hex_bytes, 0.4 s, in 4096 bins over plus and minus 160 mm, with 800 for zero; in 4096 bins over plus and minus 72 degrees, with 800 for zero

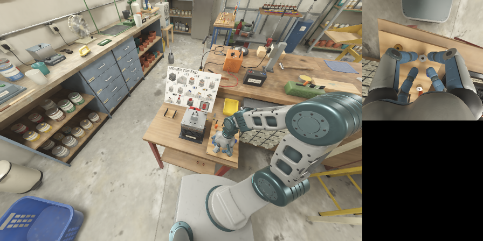R 239 695 318, 0 100 0, -67 0 75, 39, tips 0 -29 157, 29 0 158, 0 29 158, -29 0 157. Base. Camera 748, 0 80 60, 100 0 0

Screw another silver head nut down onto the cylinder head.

8037FD8A78018017FBC4F80080E8017F58008018007F8801800800800800800800
